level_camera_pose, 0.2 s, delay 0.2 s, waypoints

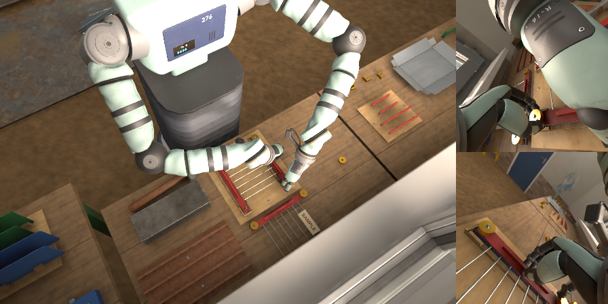R 150 969 433, -1 100 0, 85 0 52, 1, tips 12 33 104, 20 46 105, 5 46 104. L 200 967 349, -1 100 0, 46 0 89, 17, tips 13 -25 104, 21 -53 105, 5 -56 105. Base. Camera 1001, 0 90 43, 100 0 0
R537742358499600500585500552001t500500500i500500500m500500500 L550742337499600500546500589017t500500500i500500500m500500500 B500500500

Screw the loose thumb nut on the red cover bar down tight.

R537743358500600500585500552000t500517493i498491496m499492496 L550742337500600500574500568001t502474489i497513495m500513495
